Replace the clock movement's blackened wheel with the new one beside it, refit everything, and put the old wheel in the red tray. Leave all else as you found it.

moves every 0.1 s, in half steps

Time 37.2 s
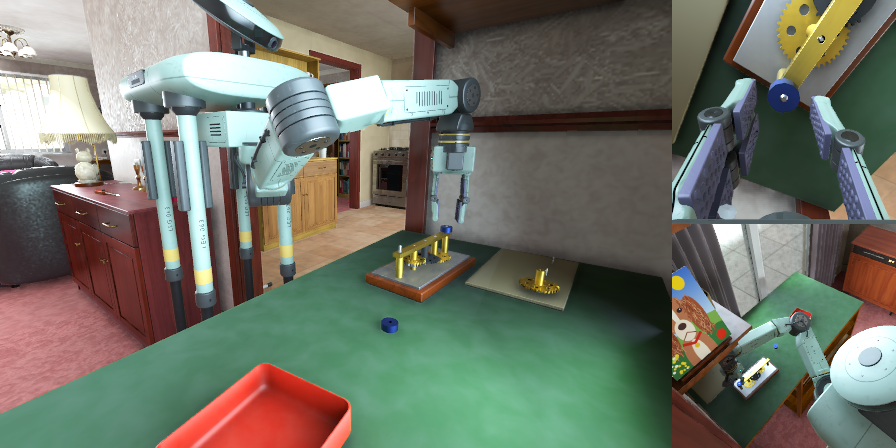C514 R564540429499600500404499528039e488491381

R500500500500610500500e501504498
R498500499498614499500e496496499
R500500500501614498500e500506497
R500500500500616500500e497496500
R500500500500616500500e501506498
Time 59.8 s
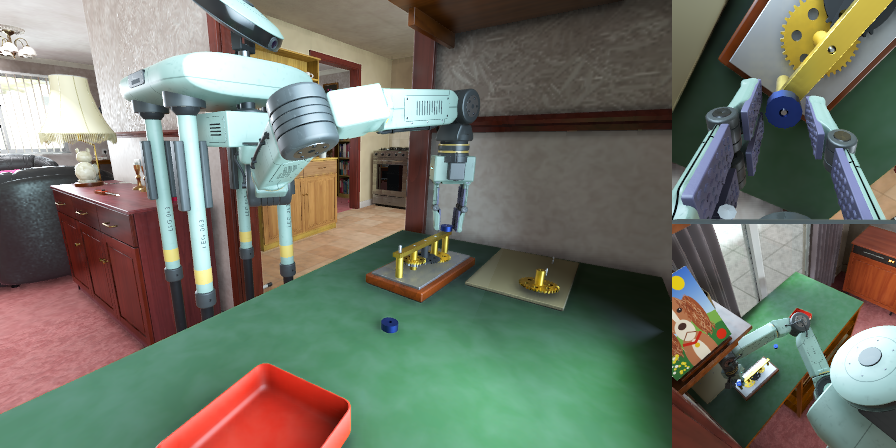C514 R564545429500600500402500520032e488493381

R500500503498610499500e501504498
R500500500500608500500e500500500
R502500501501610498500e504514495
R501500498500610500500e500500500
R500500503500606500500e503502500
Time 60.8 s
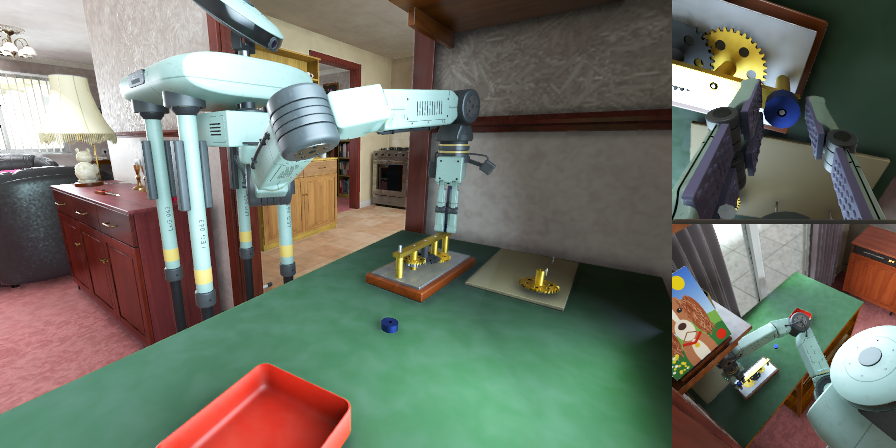C514 R564545429500600500555500584032e488493380

R500500500500606500500e499496502
R503500500500608500500e503504500
R501500498500608500500e499494502
R500500500500608500500e500500500
R498498499500608500500e500500500
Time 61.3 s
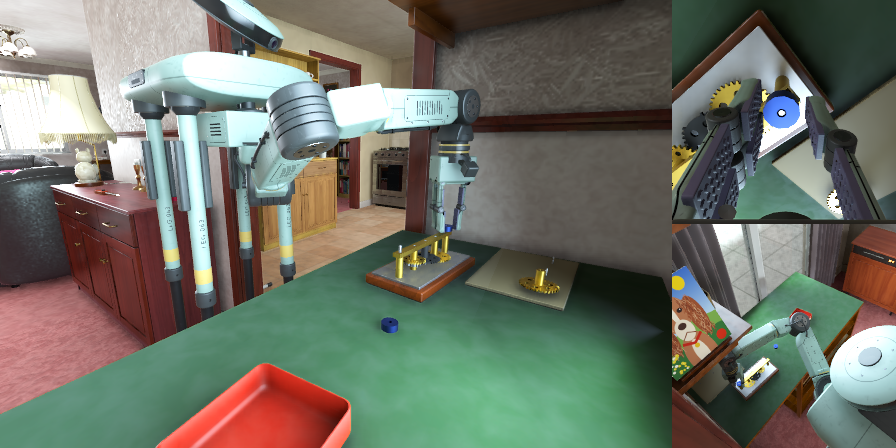C514 R564545429500600500600500504032e488493381

R500500500500608500500
R501502498500604500500
R500500500500566500500
R500500500500528500500
R500500500
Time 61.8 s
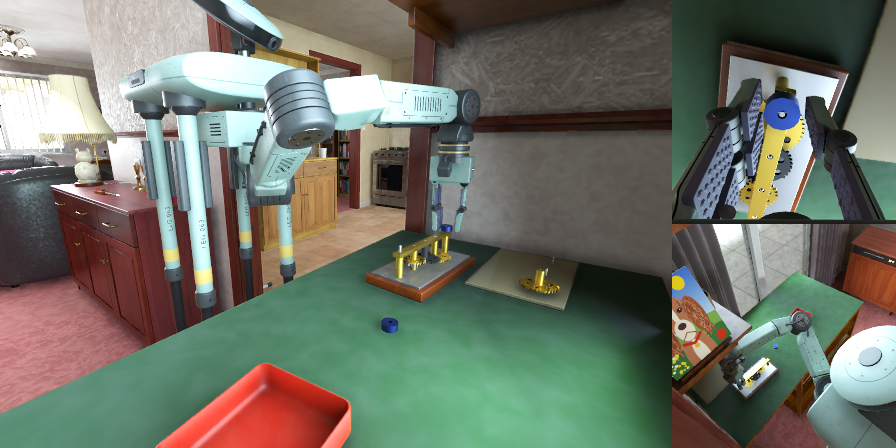C514 R564545428500600500585500447032e486489382

R500500500500500500485
hold
hold
hold
hold
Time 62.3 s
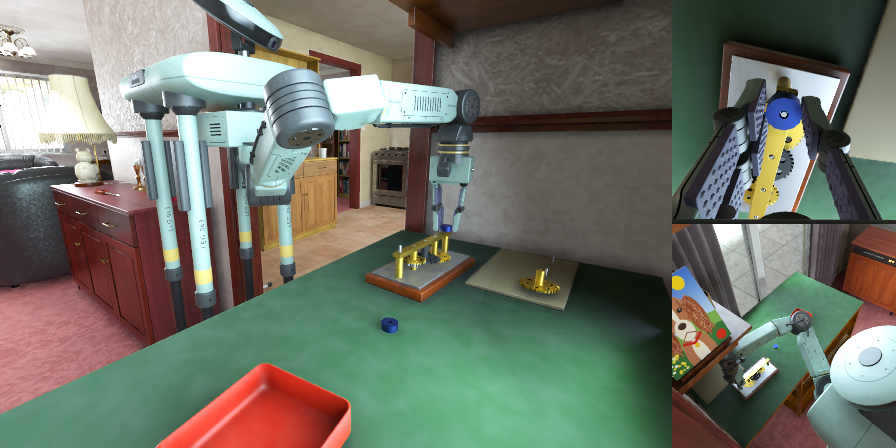C514 R564545429500600500585500447025e486489382

hold
hold
R501500498498500499490
R501498498498492499500
R501498498500456500500
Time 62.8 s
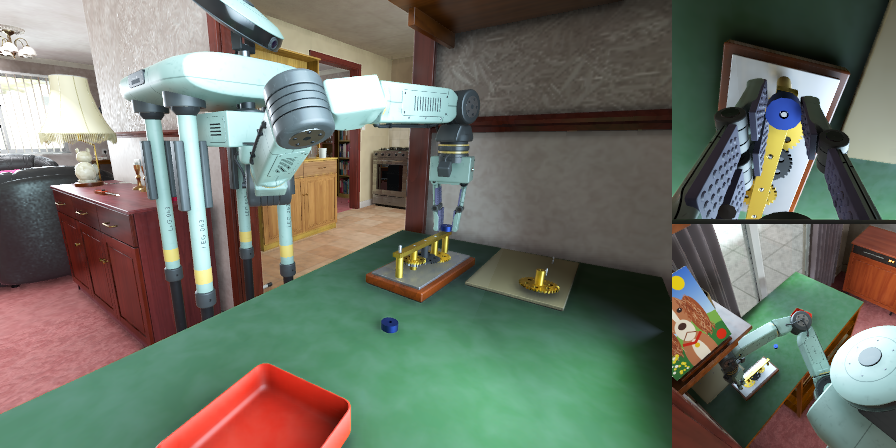C514 R564545429500600500587500451024e487489382

R503498500500418500500e513536487
R503498500500394500500
R503498500500390500500
R503498500500390500500
R503498500500392500500
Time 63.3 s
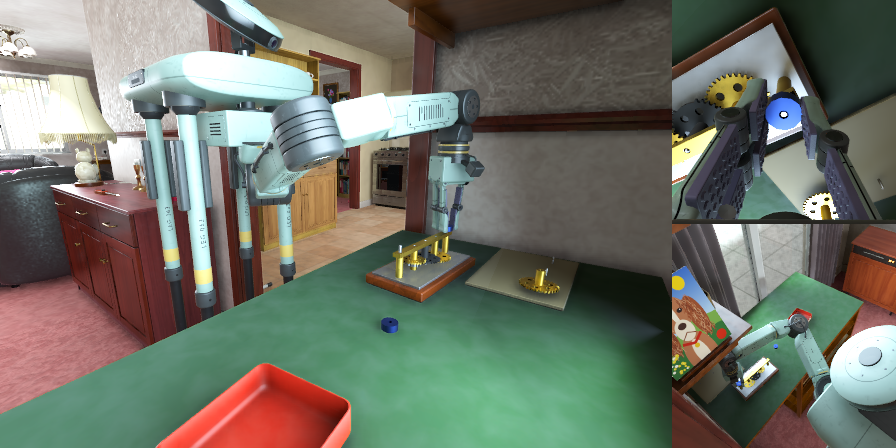C514 R564545429499600500592501539024e490498379

R502498501501390498500
R502498501501388498500e504514498
R502498501500390500500
R502498501500390500500e506510499
R502498501501390498500e502498501
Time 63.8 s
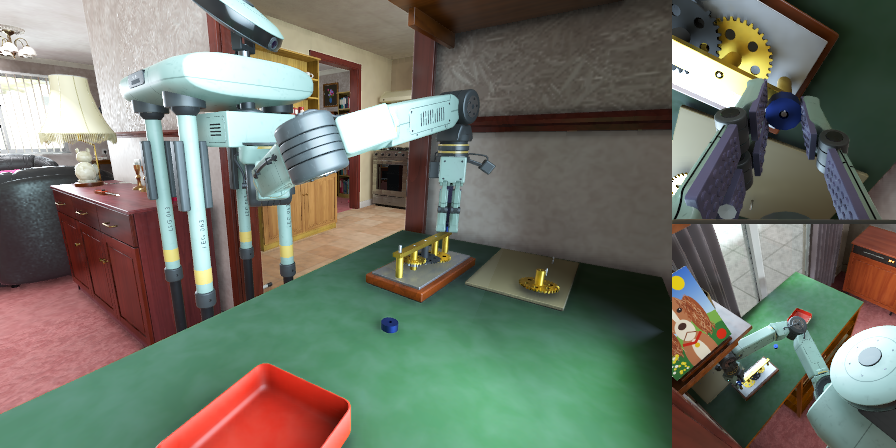C514 R564545429499600500519500598024e491503378

R502498501501392498500
R502498501500390500500e500500500
R500498503500390500500e499494502
R500498503501388498500e497496500
R500498503502392501500e497494500
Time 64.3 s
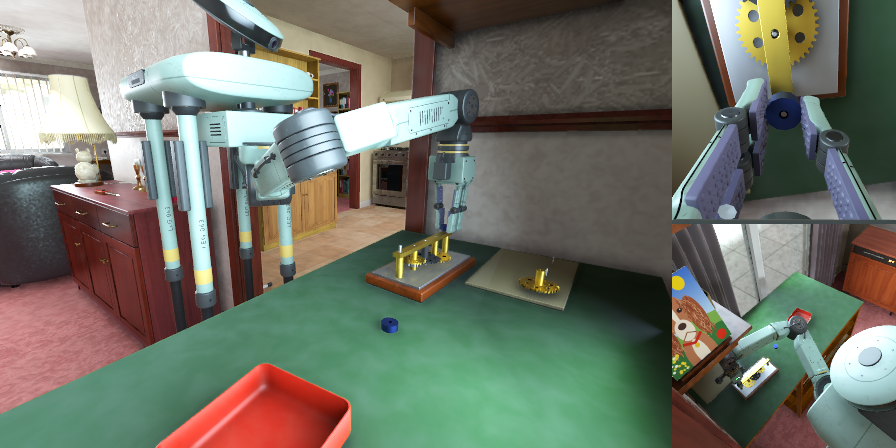C514 R564545428500600500430500571024e491502378

R500496503502390501500
R500496503502390501500e500500500
R500496503502390501500e497496500
R500496503502392501500e500500500
R499496502502388501500e497494500
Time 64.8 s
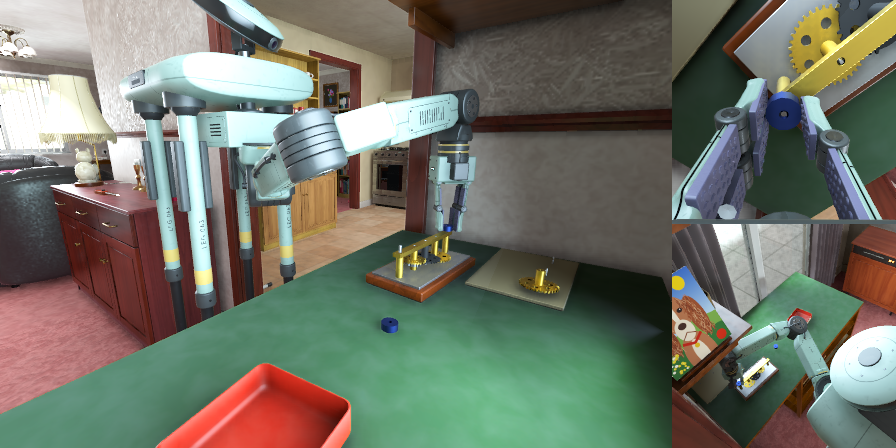C514 R564545428500600500401500483024e491502378

R499496502502392501500
R499496502500390500500e500498500
R499496502500390500500e499494502
R499496502500392500500
R499496502502392501500e502498501
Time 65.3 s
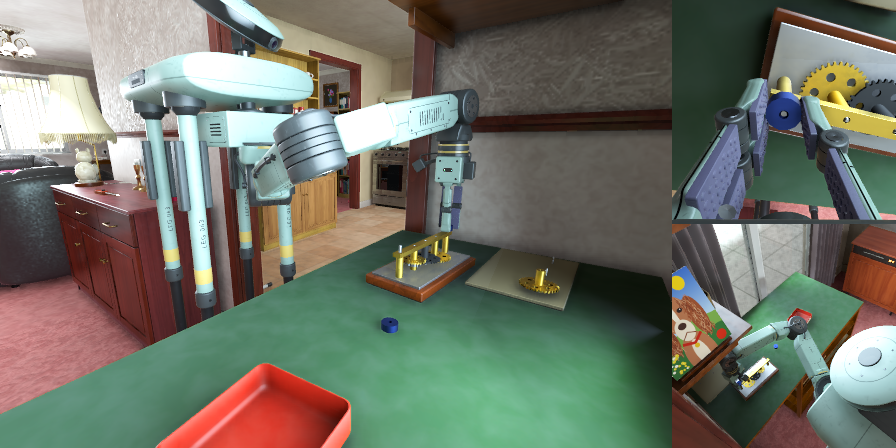C514 R564545428500600500458500409024e491502378

R500496500499390502500
R500496500500396500500e506510499
R500496500500432500500
hold
hold
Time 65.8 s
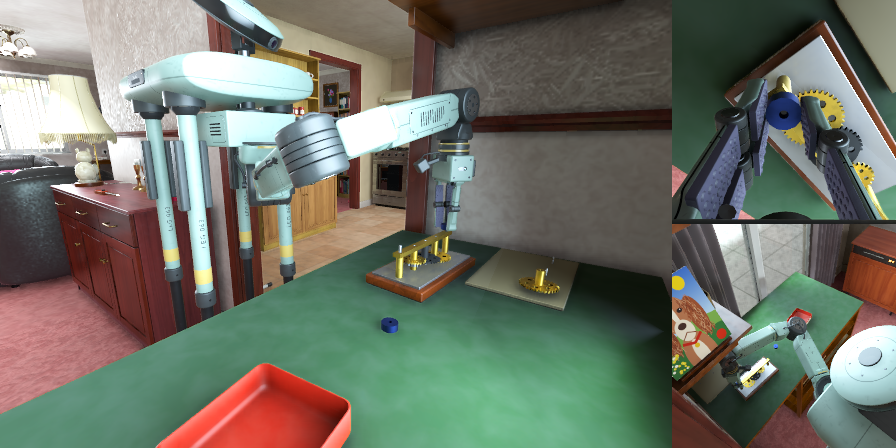C514 R564545428500600500516500401024e492504378

hold
R500488500
R496476502500502500500
R483468512500512500500
R467470525500524500500
R448480543500534500500
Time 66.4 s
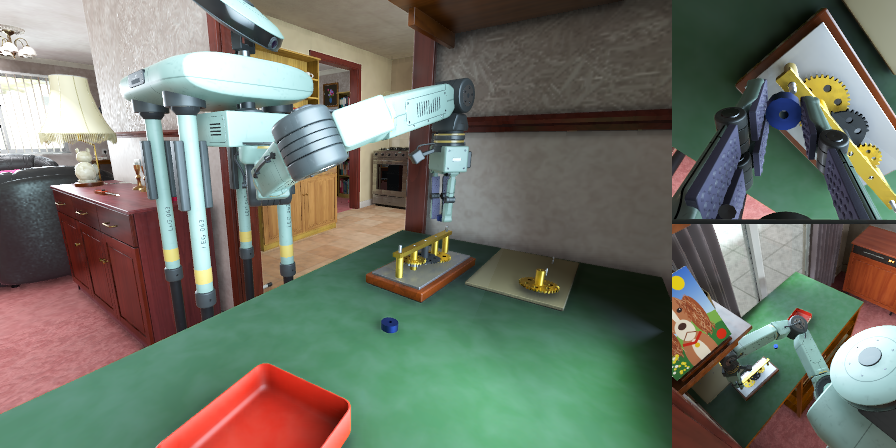C514 R561539431501600500508500400024e490500379

R433494557500538503500
R430508557502538501500
R439522549502536501500
R452540539502538501500
R465556528502538501500
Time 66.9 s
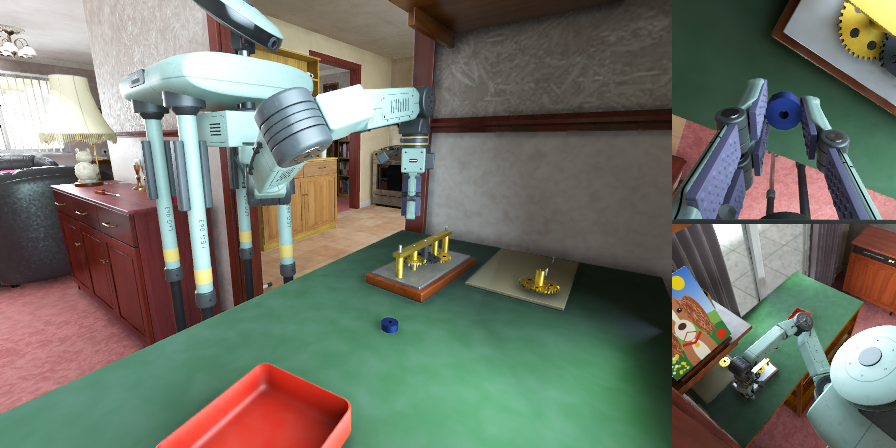C514 R545543444500600500474500403024e484495378

R480574515502538501500
R489584507500538500500e497512495
R496578502500532500500e498510496
R500560500501522498500e500510497
R500542500501512498500
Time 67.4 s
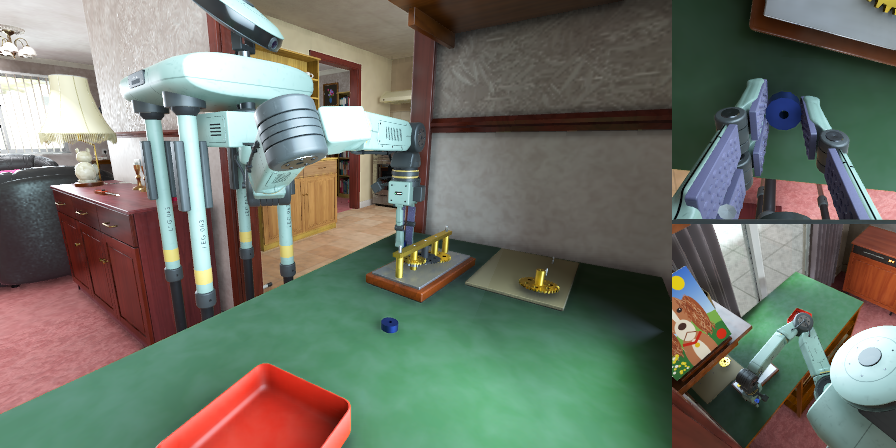C514 R542561446500600500448500415024e484498377

R500526500500506500511
R500512500
hold
hold
hold
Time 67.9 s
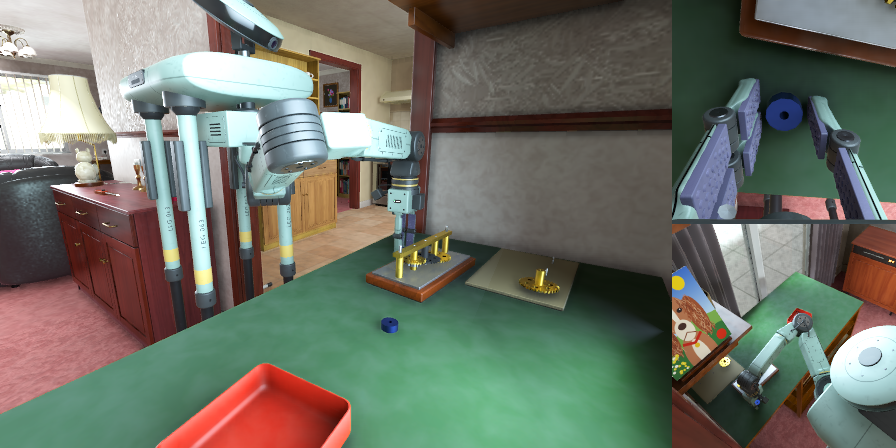C514 R542565446500600500445500416035e484499377

hold
R500488500500500500495
R500476500
R500458500500510500500
R500446500500522500500e496488502
R502436497500532500500e500498500
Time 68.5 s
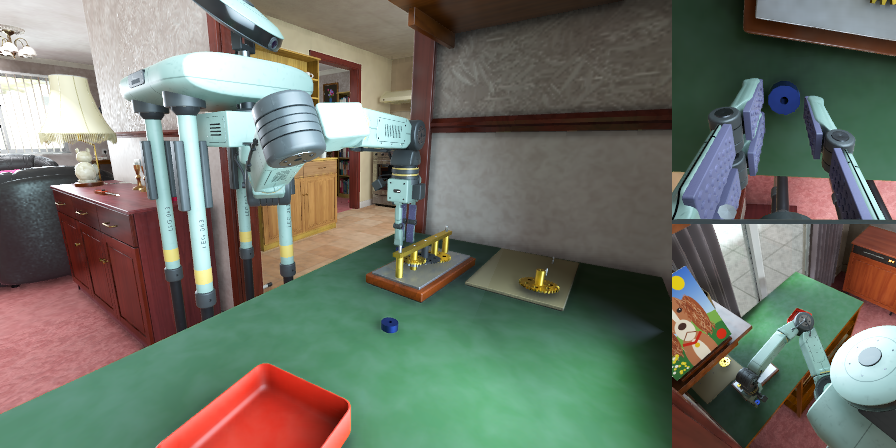C514 R542557446500600500439500420030e483496378

R502434491500536500500e493490502
R502440481500536500500
R504450472500536500500
R507464459500538500500
R508474448499538502500
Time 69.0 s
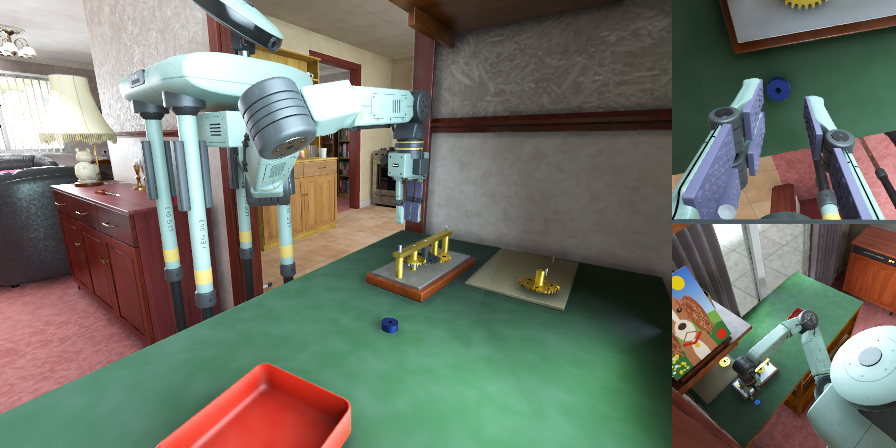C514 R543543440501600500417500444030e478492378

R507484437499538502500
R510494429500536500500
R512498423500536500500
R511500425500536500500
R510500429500534500500
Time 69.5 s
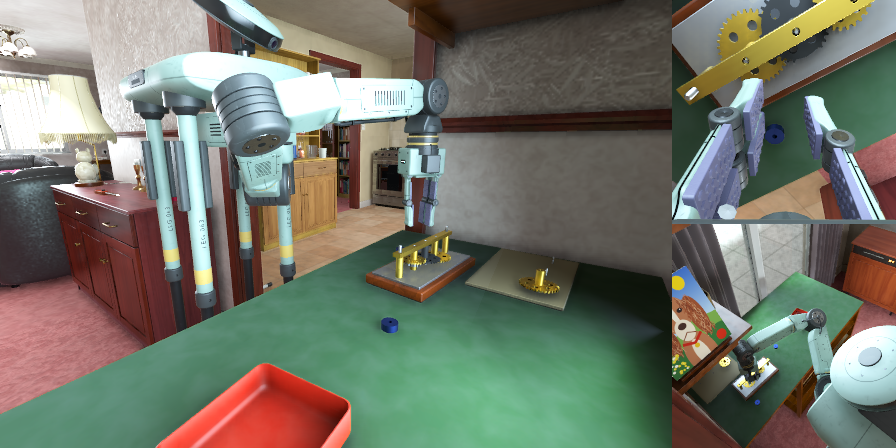C514 R546541422500600500403500475030e468491376

R508500438498530499500
R507500452498522499500
R503500470500522500500
R503500487500552500500e500506497
R501500496499588502500e500500500
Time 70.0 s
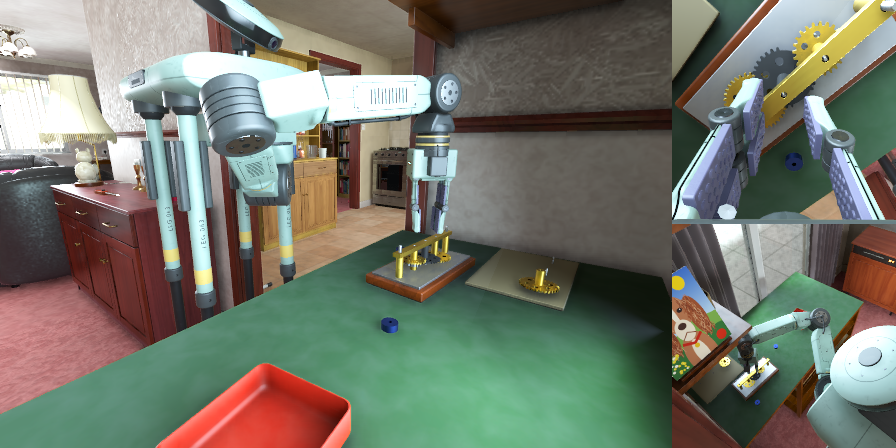C514 R547541411500600501400500504030e465491376

R500500500499610502500e503500500
R499500502498608499500e500500500
R500500503498574499500e501508496
R500500500500532500500e505516494
hold
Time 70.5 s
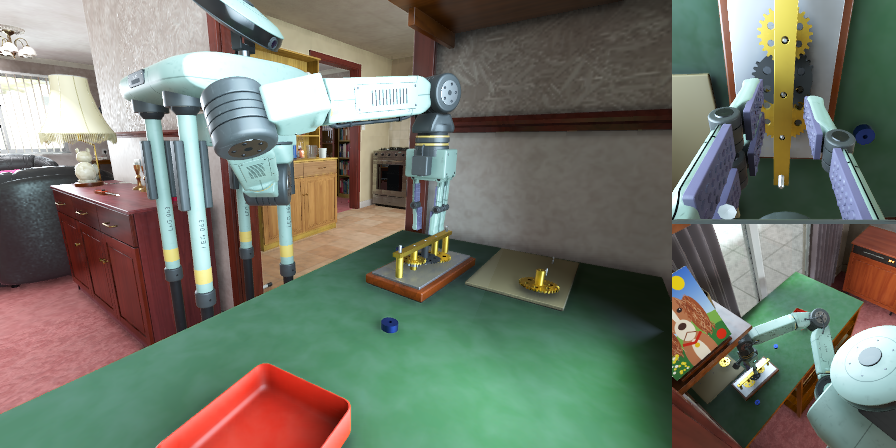C514 R547541411500600500427500569030e465493375

R500500500500502500500
hold
hold
R500508500500500500497
R500514500
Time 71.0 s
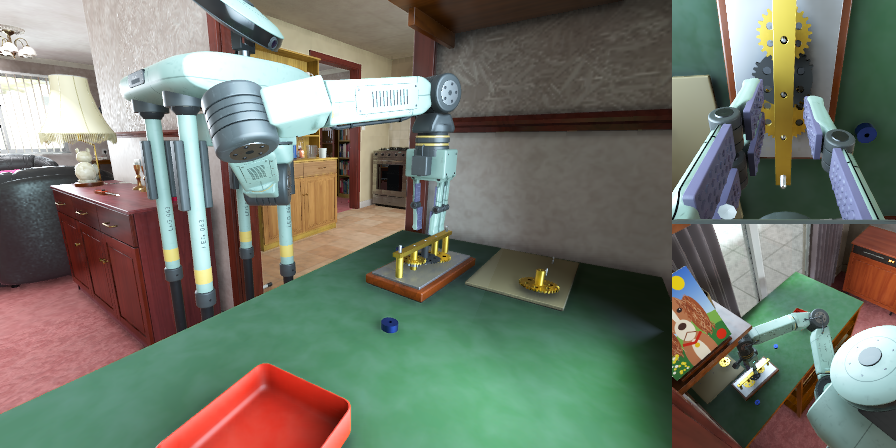C514 R547541411500600500428500569028e466493375

R500524500
R500530500
R500528500
R500520500
R500510500
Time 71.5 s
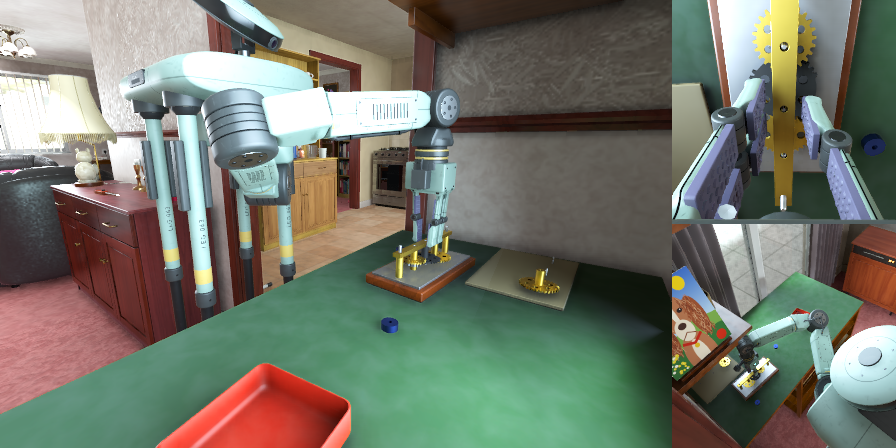C514 R547548411500600500428500569027e466496374

hold
hold
R500500500500500500482
hold
hold
hold
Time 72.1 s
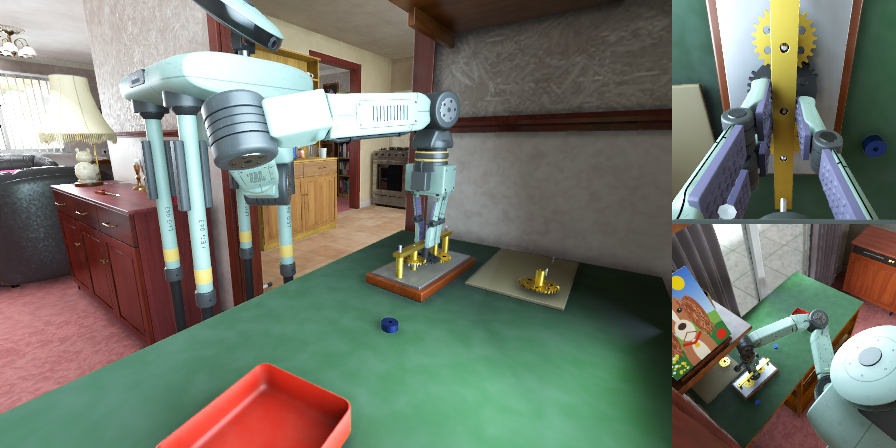C514 R547548411500600500428500569016e466496374

hold
hold
hold
hold
R500498500
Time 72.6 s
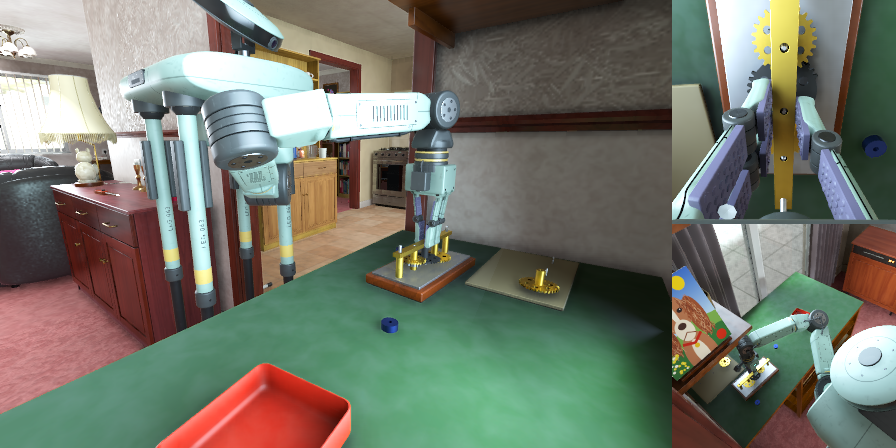C514 R547548411500600500428500569016e466496374

R500488500
R500476500
R500466500
R500466500
R500476500
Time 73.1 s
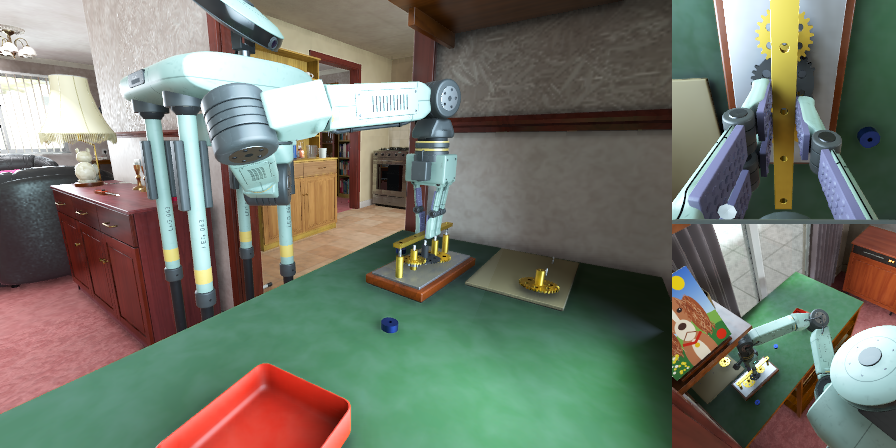C514 R547543411500600500428500569016e466494375

hold
R500496500
hold
hold
R499488494
R500478484
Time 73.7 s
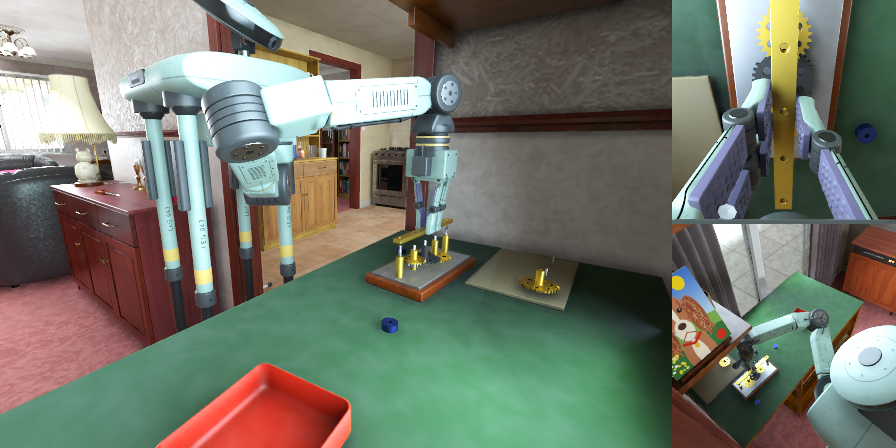C514 R547541411500600500428500569016e466493375

R499480456
R497490426
R497496401
R496498392
R498500389
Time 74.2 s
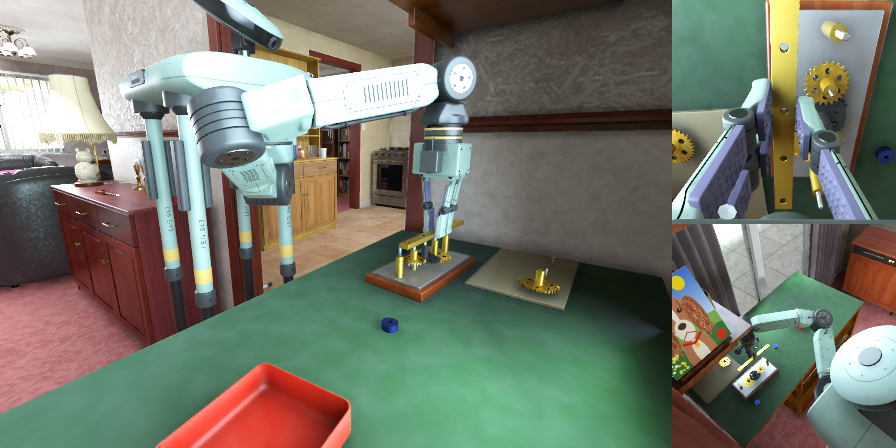C514 R547538392500600501428499569016e460496374

R497506391
R498526399
R498552415
R499578446
R498596473
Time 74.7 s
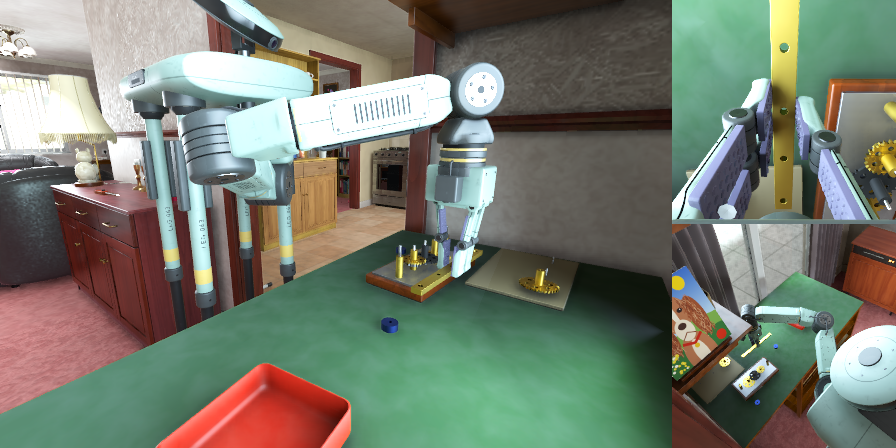C514 R546548368500600500428499570016e457504371

R501588493
R500572500
R502544501
R500530503501500498512
R500512500
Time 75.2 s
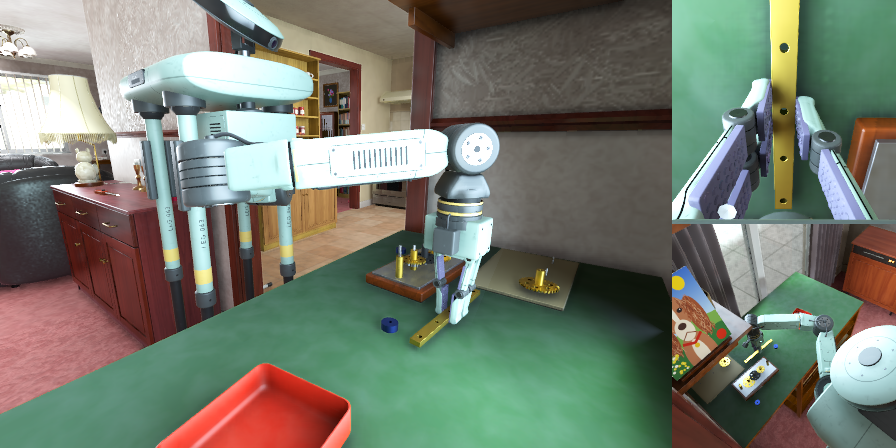C514 R546564368500600500428500569017e456512370

R500504500500500500500
hold
hold
hold
R500488500
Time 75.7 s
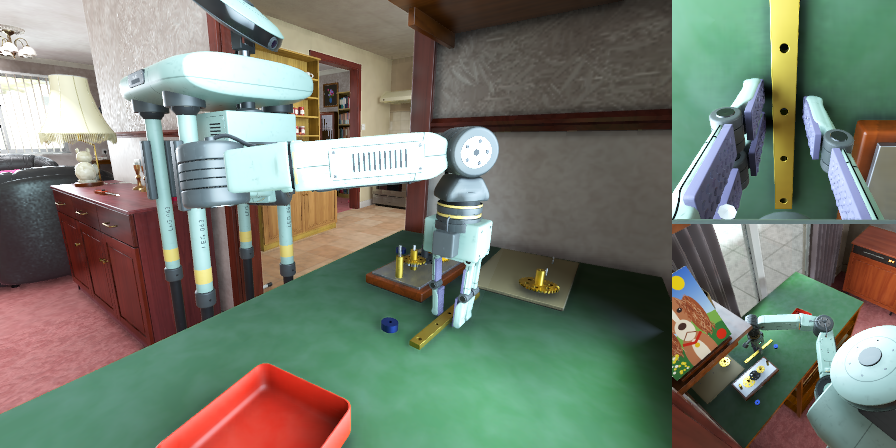C514 R546565368500600500428500569028e456512370

R500476500
R500458500500500500497
R499442502
R497422510
R496414525
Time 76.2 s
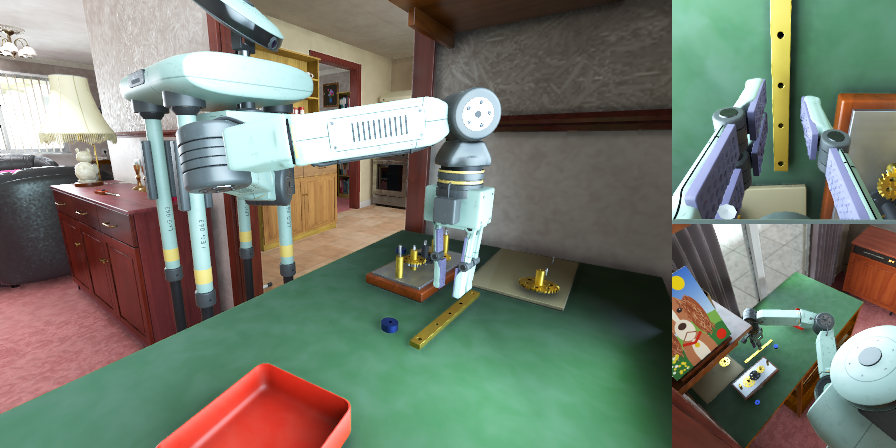C514 R546550369500600500428500569025e456506371

R492424549
R488450574
R482476590
R481492599
R482500598
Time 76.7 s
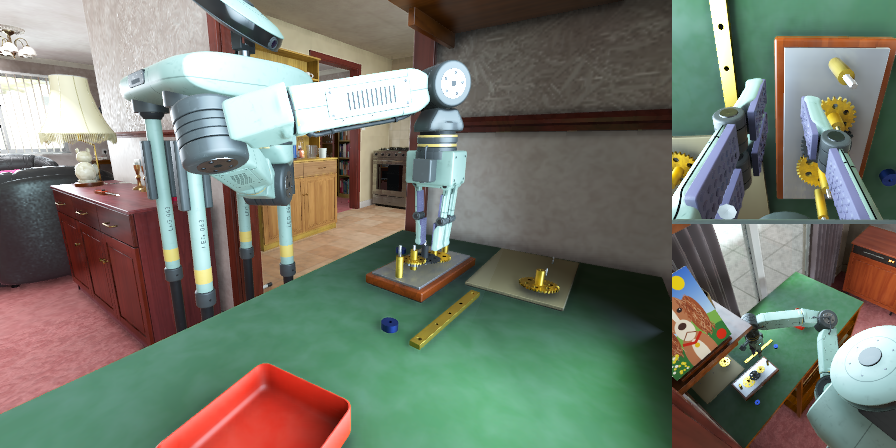C514 R542541390500600499428501569025e455498373

R484502589
R487502571
R490504551
R495504526
hold
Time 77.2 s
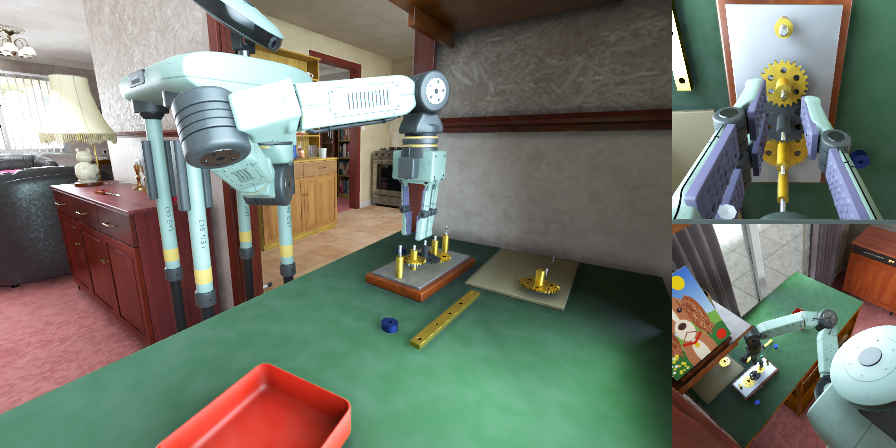C514 R539541404500600500428500569025e455495374

hold
hold
R500510500
R500522500
R502538501
R500544500
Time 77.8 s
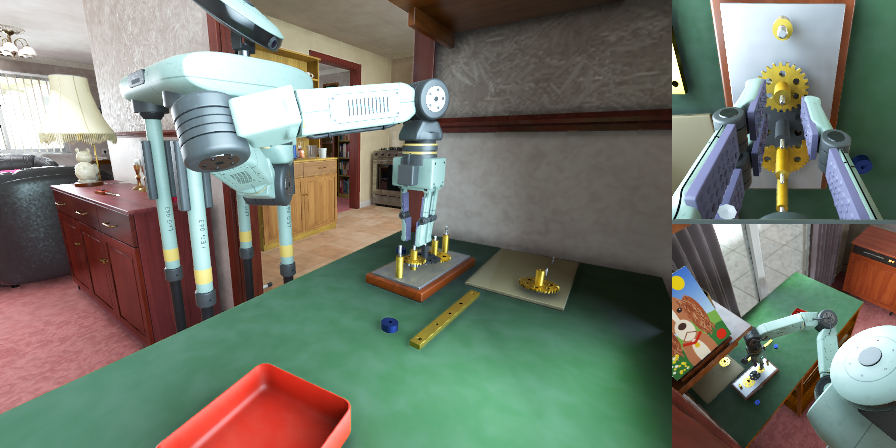C514 R539546404500600500428500569025e455497373

R500538500
R500528500
R500516500
hold
hold
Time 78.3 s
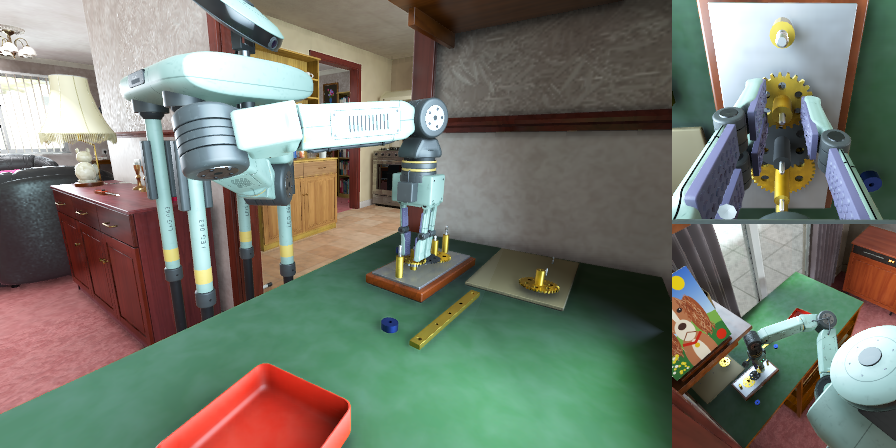C514 R539552404500600500428500569025e455500372

R500498500500500500481
hold
hold
hold
hold
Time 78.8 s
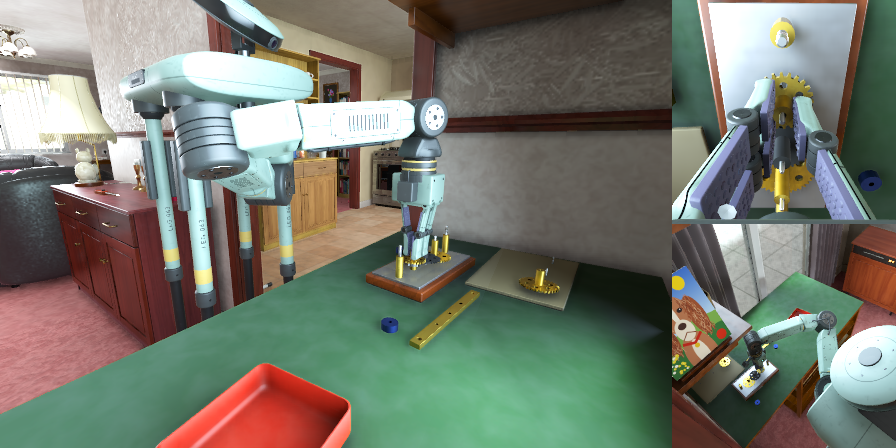C514 R539552404500600500428500569013e455500372

hold
hold
hold
R500498500
R500488500
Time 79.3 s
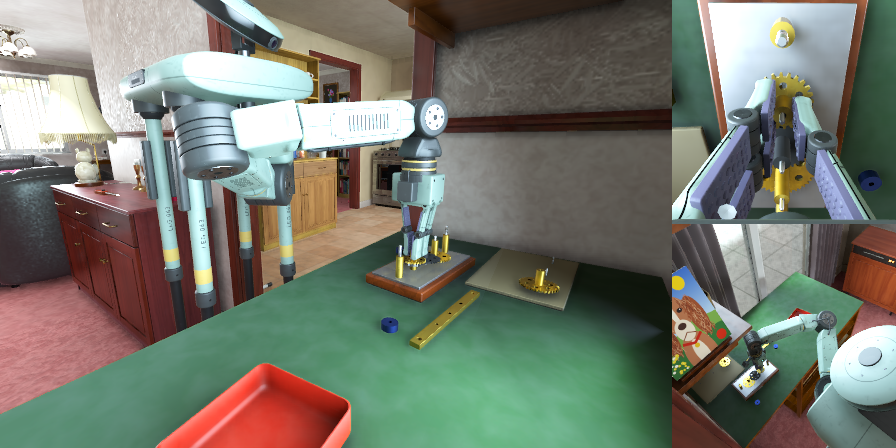C514 R539552404500600500428500569012e455500372

R500474500
R500456500
R500448500
R500446500
R500454500
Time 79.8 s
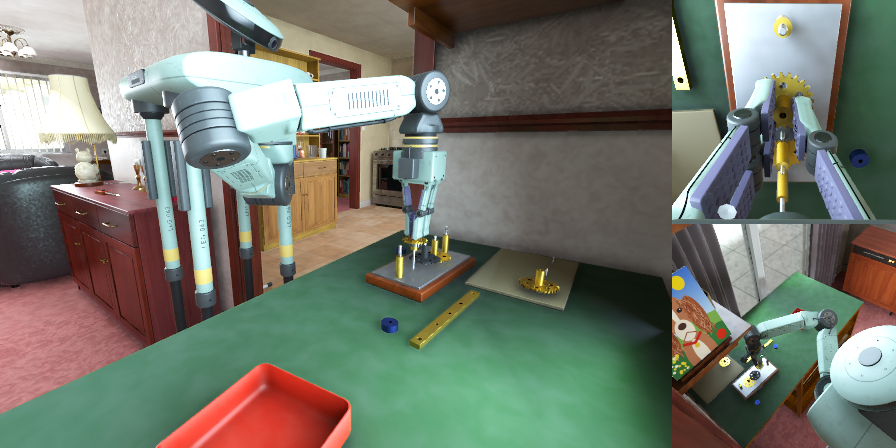C514 R539540404500600500428500569012e455496374

R500470500
hold
hold
R500500500
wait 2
R497488498
R491476493
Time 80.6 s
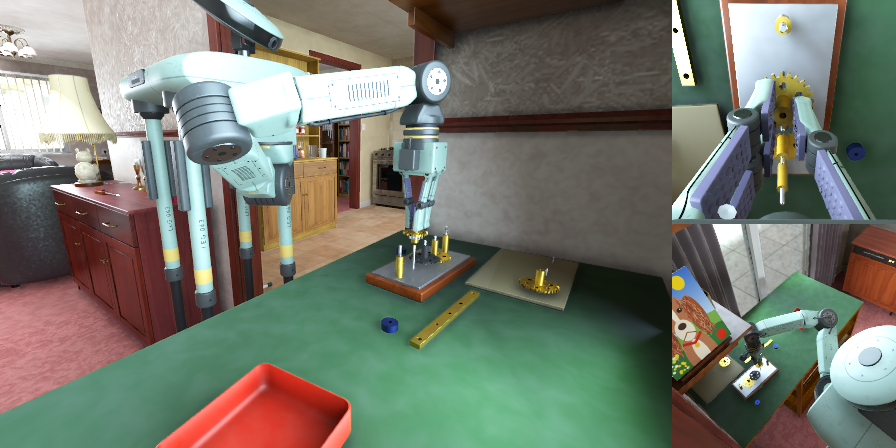C514 R539537403500600500428500569012e455494375

R469474475
R443482456
R423492439
R417502435
R419520434e404510519
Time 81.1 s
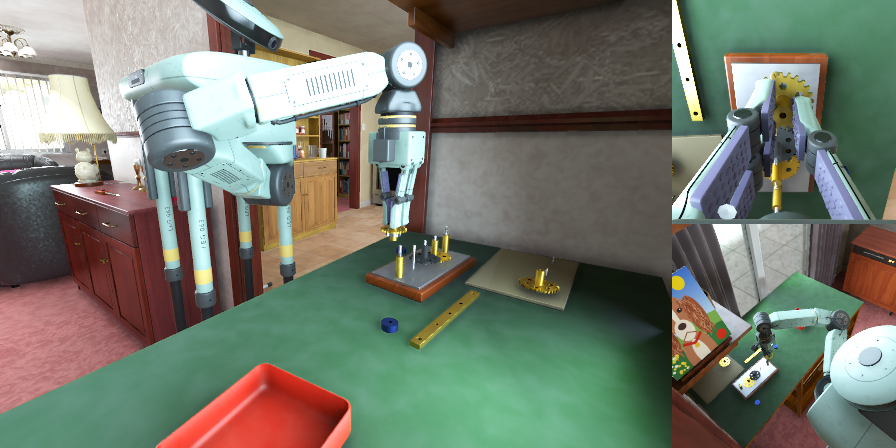C514 R524533392501600500428500569012e439497375

R429542442e411512522
R450570460e437530512
R473590479
R491586493
R497572500
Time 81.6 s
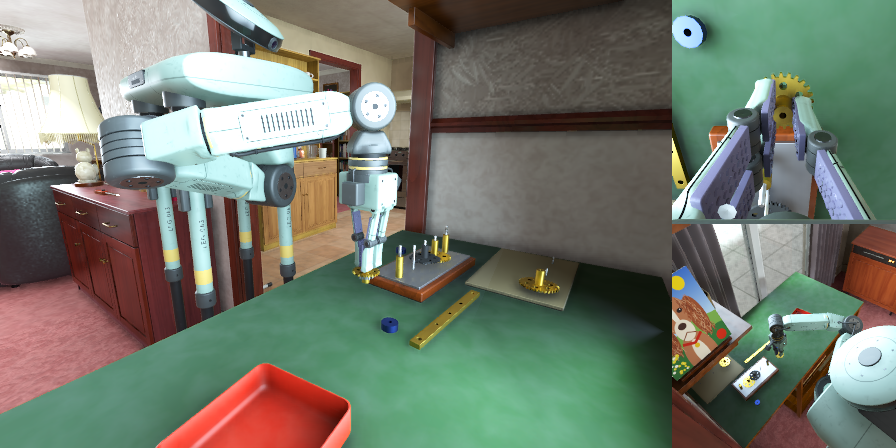C514 R513551383500600500428499569012e424505377

R499548502
R500530500498500499516
R500512500
hold
hold
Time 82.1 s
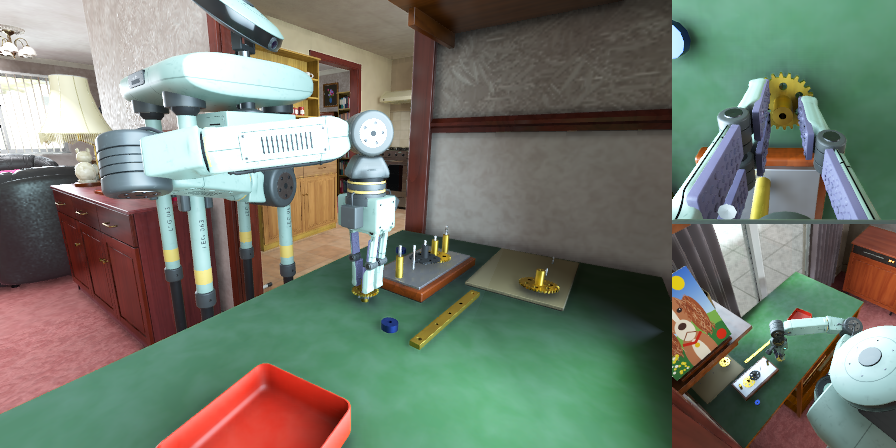C514 R513558383500600500428500569025e424509377

hold
hold
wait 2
R500490500
R502476501500500500497
R503456502
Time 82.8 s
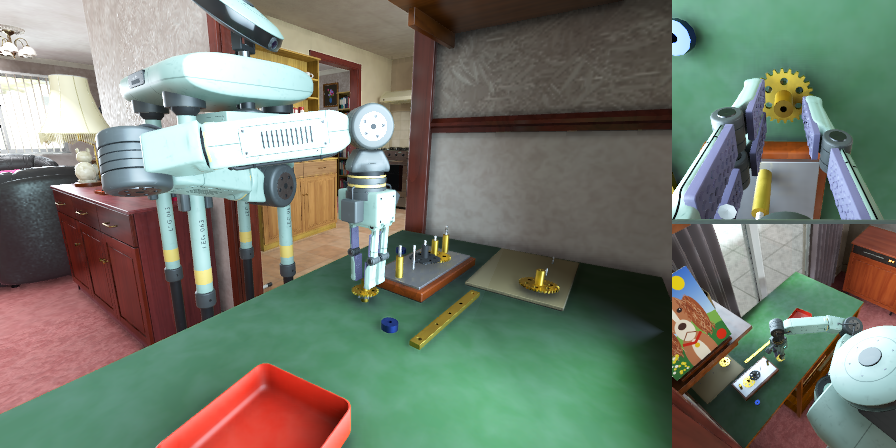C514 R513555383500600500428501569025e424508377

R508442506
R525434520
R544438537
R564458555
R573482562
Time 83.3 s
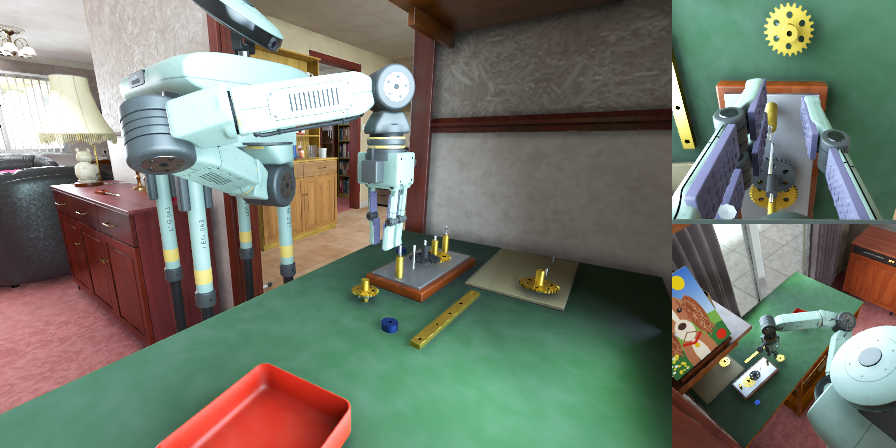C514 R524541392500600500428500569025e434498376

R579496567
R579500567
R576500565
R571500561
R557502547
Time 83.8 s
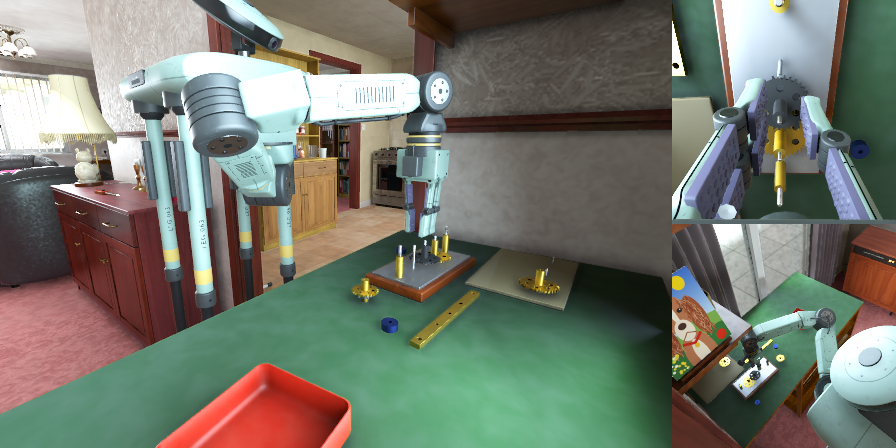C514 R543541408500600499428500569025e458491376

R538502532
R520502516
R506502505
hold
hold
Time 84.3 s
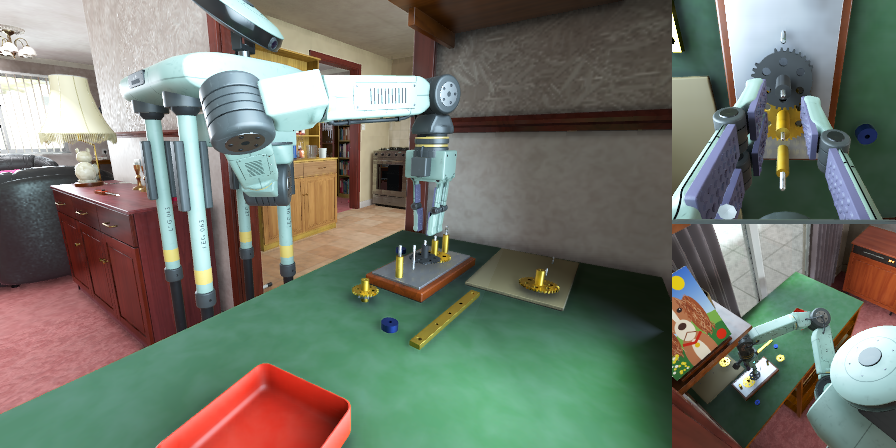C514 R547541411500600500428500569025e464490376

hold
R500510500
R500524500
R500538500
R498544499
R500540500
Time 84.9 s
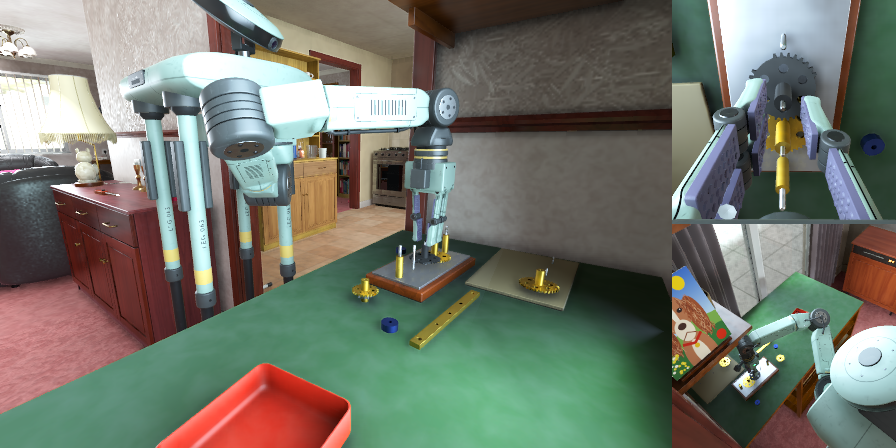C514 R547548411500600500428500569025e464493375

R500530500
R500516500
hold
hold
R500500500502500501482
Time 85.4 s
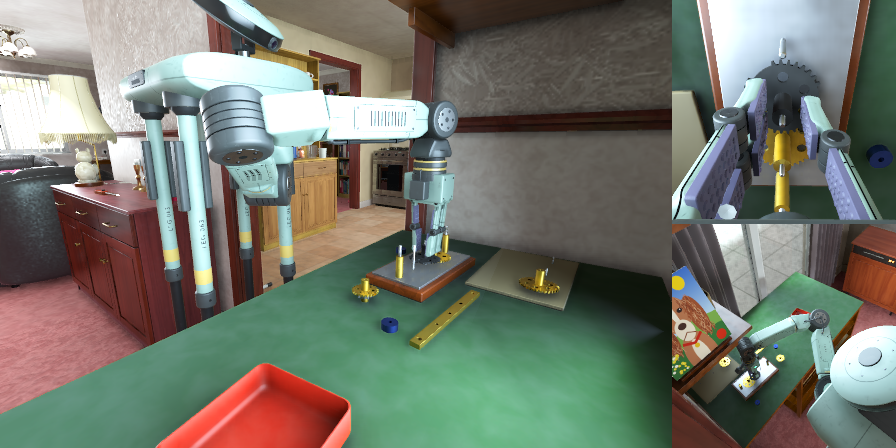C514 R547552411500600500428500569025e464495375

hold
hold
hold
hold
hold
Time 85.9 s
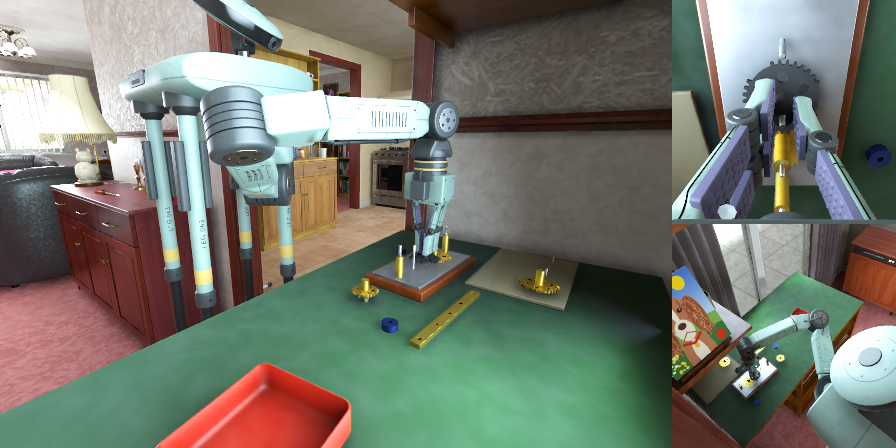C514 R547552411500600500428499569012e465495374

hold
hold
R500496500
R500486500
R500472500
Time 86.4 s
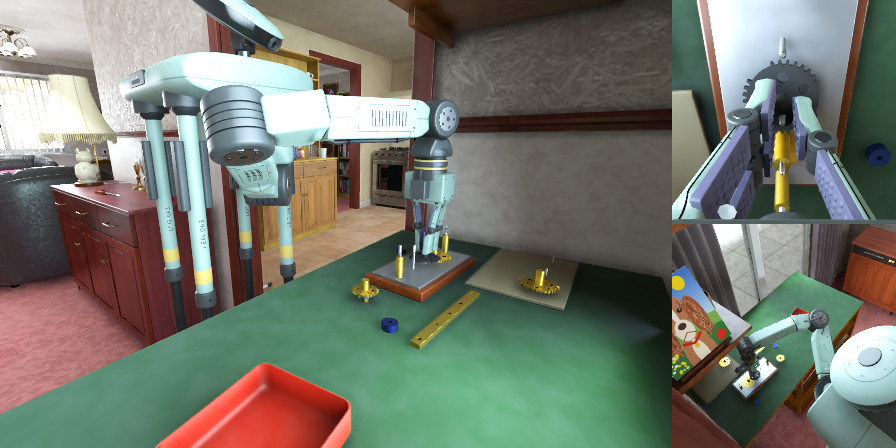C514 R547551411500600500428499569012e465495375

R500458500
R500446500
R500442500
R498442496
R486442479
